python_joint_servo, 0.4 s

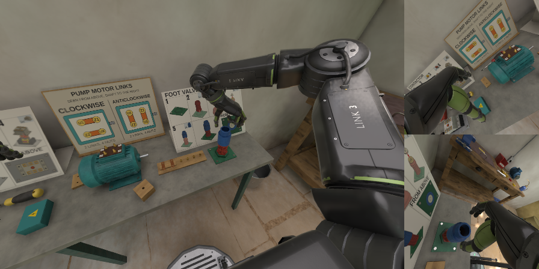R joints 119 30 -121 88 -81 110 -27, 487 -263 191, 0 -1 -100, -26 -97 1, 74, tips 15 2 124, 24 91 125, 7 91 125, -10 40 65, -22 39 59. L joints 4 100 18 121 89 -72 36, 407 372 260, 0 0 -100, -100 0 0, 96, tips 15 12 123, 21 -106 124, 4 -106 125, -13 -107 122, -28 -104 102. Torso joints 364. Base. Head -18 43. Camera 102 -24 539, 70 -23 -68, -31 -95 0
right.servo_j([2.068, 0.518, -2.116, 1.539, -1.411, 1.913, -0.478])
right.gripper.move(0.074)
right.move_thumb(0.015, 0.002, 0.124)
right.move_index(0.024, 0.091, 0.125)
right.move_middle(0.007, 0.091, 0.125)
right.move_ring(-0.010, 0.040, 0.065)
right.move_little(-0.022, 0.039, 0.059)
left.servo_j([0.063, 1.751, 0.309, 2.108, 1.558, -1.253, 0.620])
left.gripper.move(0.096)
left.move_thumb(0.015, 0.012, 0.123)
left.move_index(0.021, -0.106, 0.124)
left.move_middle(0.004, -0.106, 0.125)
left.move_ring(-0.013, -0.107, 0.122)
left.move_little(-0.028, -0.104, 0.102)
torso.move(0.364)
base.move(0.000, 0.000, 0.000)
head.move(-0.318, 0.744)

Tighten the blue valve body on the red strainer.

right.servo_j([2.295, 0.721, -2.188, 1.816, -1.470, 1.902, -0.664])
right.gripper.move(0.075)
right.move_thumb(0.015, 0.001, 0.124)
right.move_ring(-0.010, 0.040, 0.066)
right.move_little(-0.021, 0.039, 0.059)
left.servo_j([0.060, 1.752, 0.308, 2.108, 1.556, -1.249, 0.622])
head.move(-0.316, 0.744)
